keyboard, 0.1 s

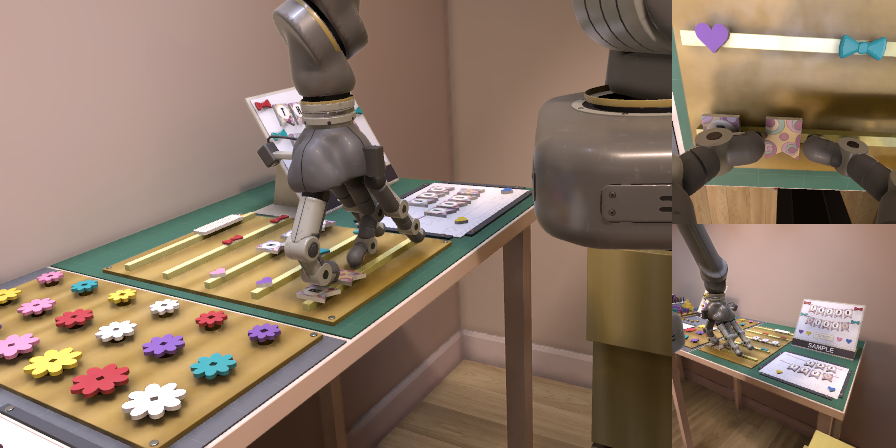R -19 301 780, 0 100 0, 59 0 81, 30, tips 0 -27 158, 30 123 158, 0 25 160, -30 122 159. Camera 321, -3 30 95, 100 9 0

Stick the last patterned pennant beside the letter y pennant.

> f1 x1
